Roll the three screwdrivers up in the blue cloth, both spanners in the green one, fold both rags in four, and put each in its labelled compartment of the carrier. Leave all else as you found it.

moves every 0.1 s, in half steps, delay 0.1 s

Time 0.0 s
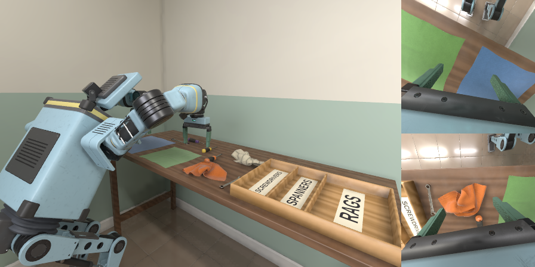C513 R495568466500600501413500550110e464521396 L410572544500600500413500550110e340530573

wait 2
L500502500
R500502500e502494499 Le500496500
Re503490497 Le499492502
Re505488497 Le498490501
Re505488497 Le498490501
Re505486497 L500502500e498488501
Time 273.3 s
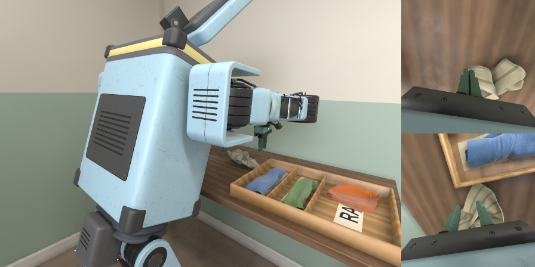C513 R583580496506599508435510425036e586520416 L534589511501600501575499566002e459524526

L445484490498478501500
L449488489499478502500
L457490491500478500500
L470494494500476500500
L480496497499478502500
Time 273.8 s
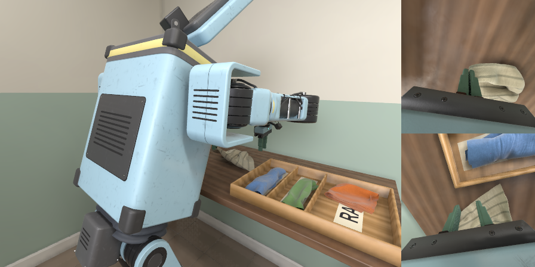C513 R583580496506599508435510425036e587520416 L520585508501600500560500580002e446521531

L490498497499488502500
L498500499500496500500
hold
hold
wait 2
R473512476498492501497
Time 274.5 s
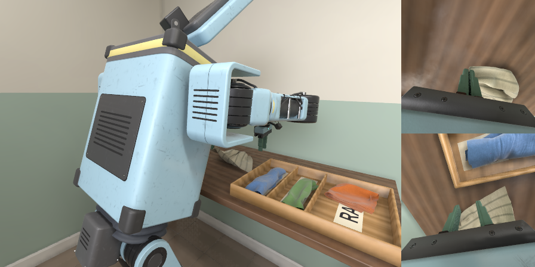C513 R584580496506599508435510425036e587520416 L517584507500600500551500586002e444521532

R446524455495484503500
R439530447495482503500
R444528452495484505495
R451528458495484505500e508508486
R458528464493482504500
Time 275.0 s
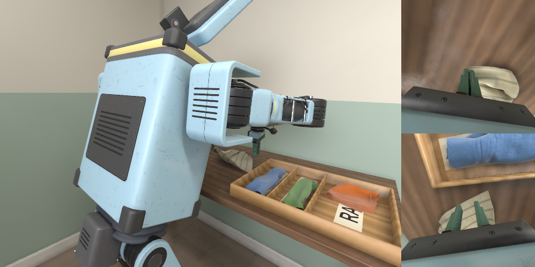C513 R572586486504600505444506417028e590523410 L517584507500600500551500586002e444521532

R468528473493482504500
R477530477495484505500
R485530486497490503500
R490534489498498501497
R492536492500500500500
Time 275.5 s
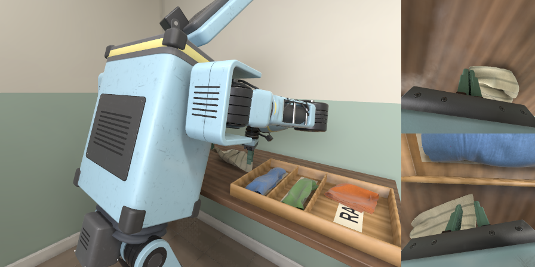C513 R564594479500600500456500410028e590526408 L517584507500600500551500586002e444521532

R495534495
R497526495
R497518497
hold
hold
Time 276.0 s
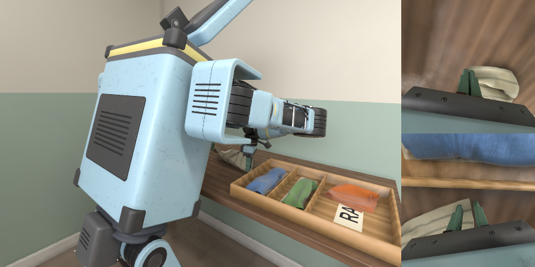C513 R562602478500600500457500410025e590531407 L517584507500600500551500586002e444521532

R500500500
hold
R500502500
R502508501
R502514501
R502514501
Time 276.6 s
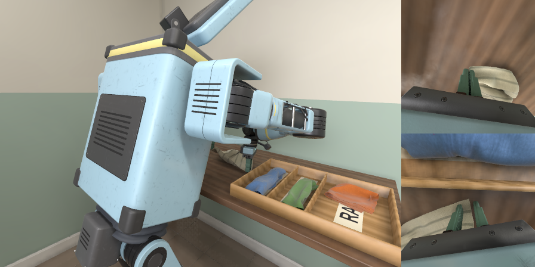C513 R562603478500600500456500410025e590531407 L517584507500600500551500586002e444521532

R500510500
hold
R501506498
hold
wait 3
R500506500498500499495
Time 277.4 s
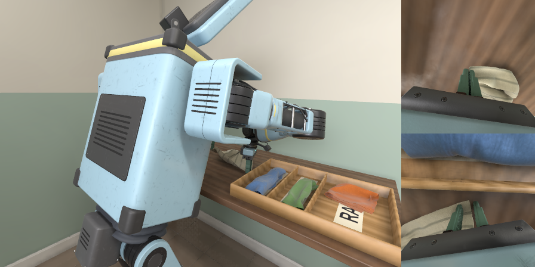C513 R562605478500600501456501410025e589532407 L517584507500600500551500586002e444521532

hold
hold
hold
R501506498499500502495
R502506501
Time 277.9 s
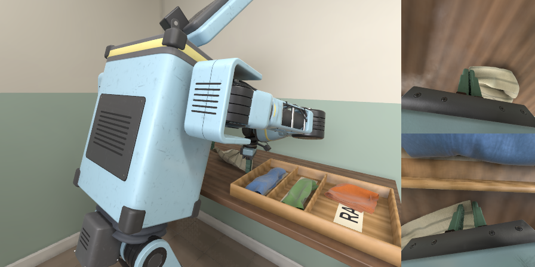C513 R563605478501600501456501410016e589532408 L517584507500600500551500586002e444521532

R502506501498500501494
R502506501
R502506501500500500496
R501506502
hold
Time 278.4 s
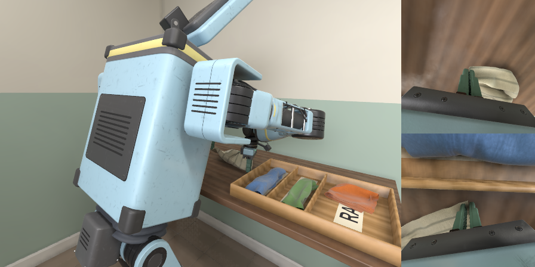C513 R563604478500600501456501410008e589532408 L517584507500600500551500586002e444521532

hold
R502506501
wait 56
R500504500
R500500500
R500494500
R500488500
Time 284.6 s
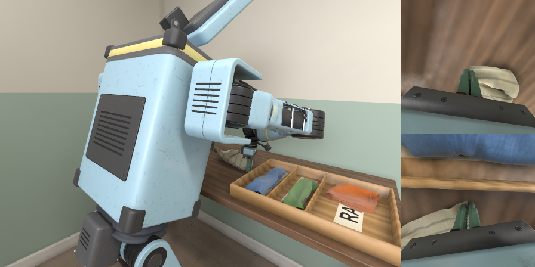C513 R563604479500600501456500410006e589532408 L517584507500600500551500586002e444521532

R500484500500500500495
R500484500e501484502
R500490500
hold
hold
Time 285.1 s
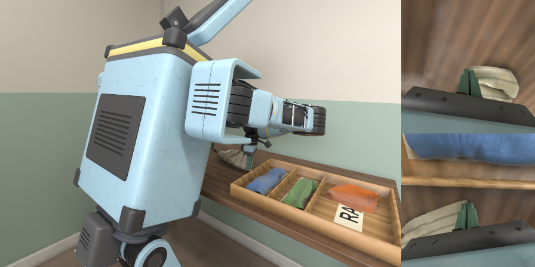C513 R563601479500600500456500410002e590529408 L517584507500600500551500586002e444521531

hold
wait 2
R497480503501504498500 L498492508500502500500
R493458504501508498500 L496486514501504498500
R490450506502510499500 L495480517502504499500
R489452503502512501500 L494480515502506499500
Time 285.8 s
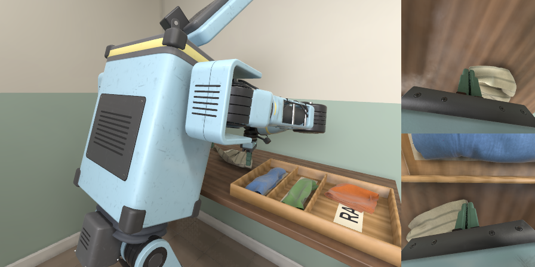C513 R562595479501600501453501412002e590527409 L517582509501600500553499585002e443520532

R489450503500512500500 L495478513502506499500
R488452505501510498500 L493476513502506499500
R486452505501510498500 L491474512502506499500
R486450505502510499500 L489472512
R484448504502506499500e498468506 L487468511502504499500
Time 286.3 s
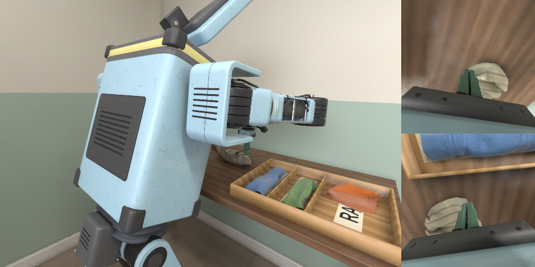C513 R559581480502600502444503417002e590521410 L515575513502600503558496582002e439517533

R482444504502504499500 L485464509502504499500
R479440501503504497500 L483456508502502499500
R475438500503504497500 L480452507502502499500
R475432500502504499500 L478444505503502497500e472468503
R475432500502502499500 L476440504503502497500e473464501
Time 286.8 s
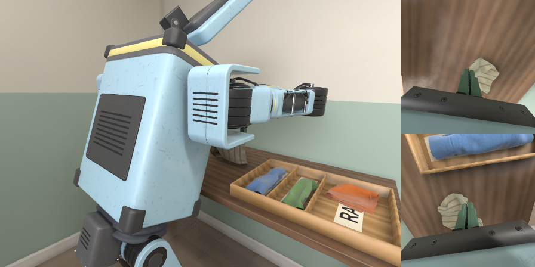C513 R553565481504600505441507420002e589513411 L510564515504600505560493580002e434512534

R473432499503502497500 L474438504502502499500
R471430499503504497500 L474436504504502499500
R469432498502504499500e487456509 L472436503504504499500
R471434499502504499500 L473436501502504499500
R473436499505502497500 L475438500503502497500
